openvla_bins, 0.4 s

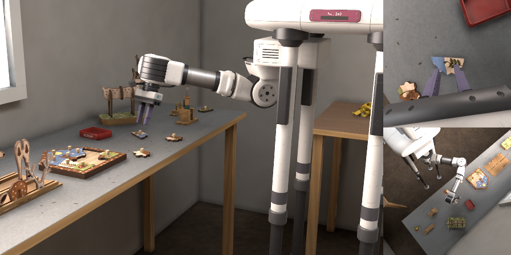R -193 -25 1965, -23 97 1, -73 -18 65, 30. Base. Camera 1385, 1 -97 -25

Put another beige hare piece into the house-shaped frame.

127 130 128 128 128 128 70 128 128 128
